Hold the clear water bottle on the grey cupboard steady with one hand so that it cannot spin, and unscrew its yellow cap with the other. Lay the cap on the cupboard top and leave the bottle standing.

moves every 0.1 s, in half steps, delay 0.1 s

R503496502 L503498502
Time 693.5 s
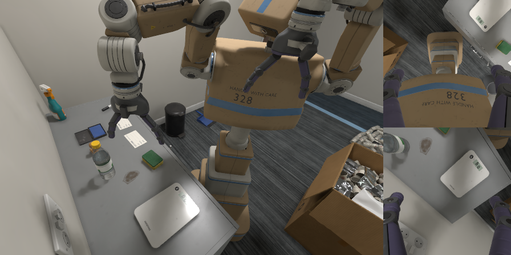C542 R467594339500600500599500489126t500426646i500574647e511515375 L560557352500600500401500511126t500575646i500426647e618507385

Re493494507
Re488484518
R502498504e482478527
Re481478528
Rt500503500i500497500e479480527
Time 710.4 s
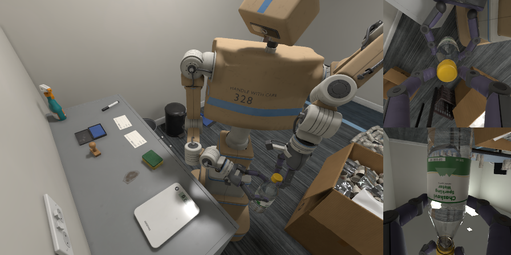C542 R579645328587518453547500588048t500468645i500532646e514643413 L580621328499600499525501597031t500524646i500476647e622520361

Lt500495499i500508498
Lt500483493i500526489
Lt500472486i500541477
Lt500469483i500544473
Lt500469484i500545473
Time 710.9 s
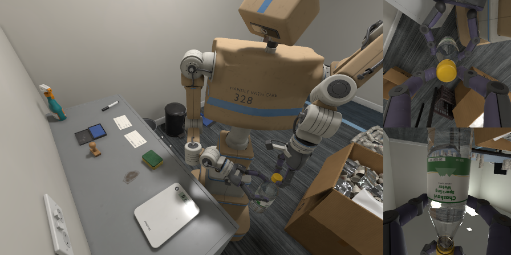C542 R579645328587518453547500588048t500468645i500532646e514643413 L580621328499600499525501597025t500520646i500479646e622520361

hold
hold
L501496503500494500500
L501496503500486500500
L502496501500482500500
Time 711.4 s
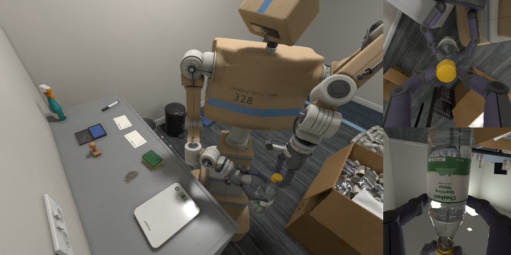C542 R579645328587518453547500588048t500468645i500532646e514643413 L580621328499600499524501597024t500519645i500479646e622520360

L502496501500480500500
L502496501500476500500
L501496503499472502500
L501496503499466502500e511510483
L501496503500460500500
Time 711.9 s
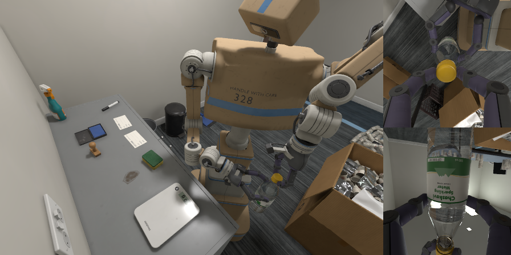C542 R579645328587518454547500588048t500467645i500532645e514643413 L580621328499600499504501600024t500519645i500479646e623521359

L502496501500454500500e511516481
L503496502500450500500
L503496502500456500500
L501496503500466500500
L501496503502472501500
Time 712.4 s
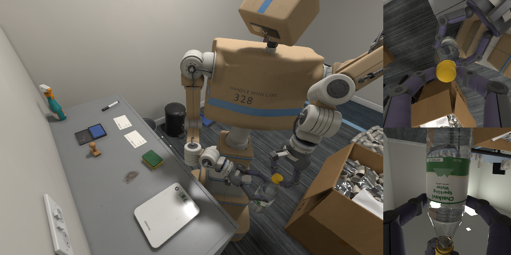C542 R579645328587518454546500589048t500467645i500531645e514643412 L580621328499600499467501594024t500519645i500479646e625523356

L501496503500474500500
L501496503500474500500
L501498503500470500500
L502496504500444500500
L502496504501416503500
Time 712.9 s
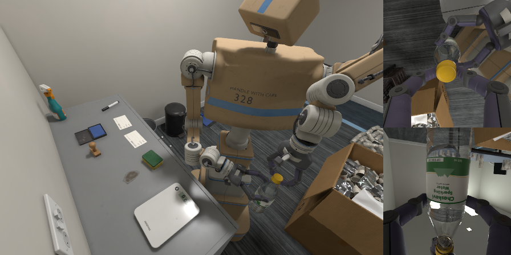C542 R579645328587518454547500588048t500467645i500531645e514643413 L580621328500600499444501583024t500519645i500479646e626525354

L502496501501398503500
L502496501502390501500
L501496503502386501500
L501496506502388501500
L502496504500386500500
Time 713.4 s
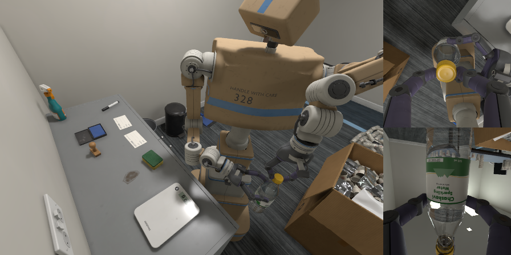C542 R579645328587518454547500588048t500467645i500531645e514643413 L580621328499600499400499509024t500519645i500479646e629529350

L502496504500388500500e501516488
L501496503502384501500
L501496503502386501500e501512491
L502496504502386501500
L502496504500386500500
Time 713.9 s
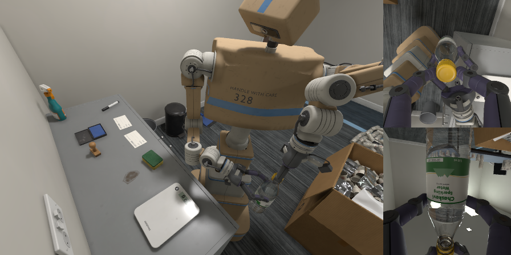C542 R579645328587518454547501588048t500467645i500531645e514642413 L580621328499600499441499419024t500520645i500479646e630533347

L502496504500388500500e502512494
L501496503501388503500e499498502
L501496503501386503500e501496503
L502496504502388501500e499498502
L502494504502388501500
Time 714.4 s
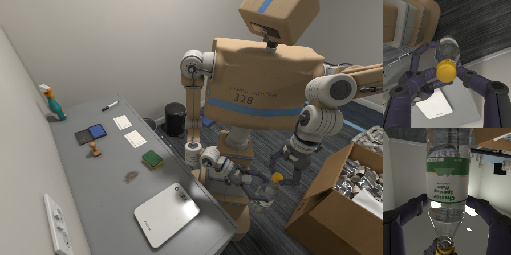C542 R579645328587518453547501588048t500467645i500532645e514643413 L580621328499600499539499408024t500520645i500479646e631535345

L501494503502384501500e497500501
L501494503502386501500e497494505
L502492504500386500500
R501498503 L502492504500386500500e499498502
L501492503501388503500e500498500
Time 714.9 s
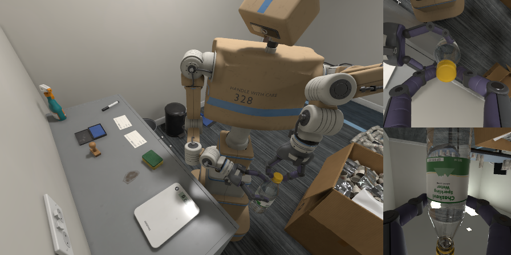C542 R579645328587517453547501588048t500467645i500532645e514643413 L580620328499600499599500486024t500519645i500479646e630535345

L501494503501406503500e501496503
L503496502502426501500
L503496502500458500500e497500501
hold
L501498503500498500500
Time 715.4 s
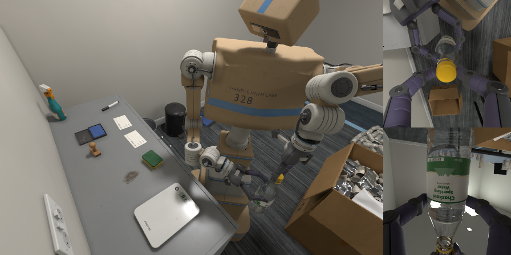C542 R579645328587518453547500588048t500467645i500531645e514643413 L580619328499600499582501557024t500519645i500479646e631534346

hold
hold
hold
hold
hold
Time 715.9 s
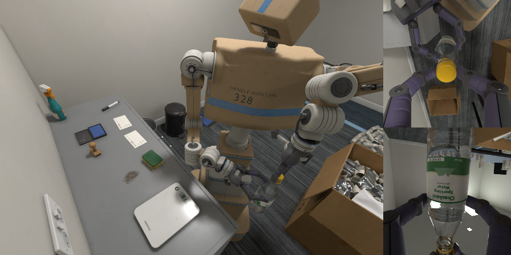C542 R579645328587518453547500588048t500467645i500531645e514643413 L580619328499600499582501558024t500519645i500479646e630534346

hold
L501498503
hold
hold
L502482504
